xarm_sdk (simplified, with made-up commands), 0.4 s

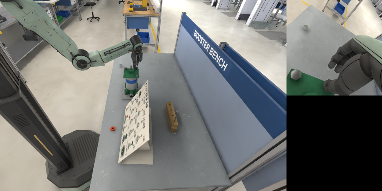R 662 -9 220, -1 0 -100, 63 78 0, 31, tips 22 28 150, 30 79 150, 8 79 150, -13 48 79. Base. Camera 159 -857 808, 42 60 -68, 84 -54 4
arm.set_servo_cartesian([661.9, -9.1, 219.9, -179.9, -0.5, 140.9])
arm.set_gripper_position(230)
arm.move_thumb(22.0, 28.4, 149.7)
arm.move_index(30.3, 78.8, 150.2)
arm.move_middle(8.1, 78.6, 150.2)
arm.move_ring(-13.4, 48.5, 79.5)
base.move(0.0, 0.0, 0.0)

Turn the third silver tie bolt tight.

arm.set_servo_cartesian([685.5, -22.3, 219.9, -180.1, -0.4, 140.9])
arm.set_gripper_position(168)
arm.move_thumb(17.1, 36.5, 147.8)
arm.move_middle(8.2, 78.5, 150.2)
arm.move_ring(-13.4, 48.5, 79.6)
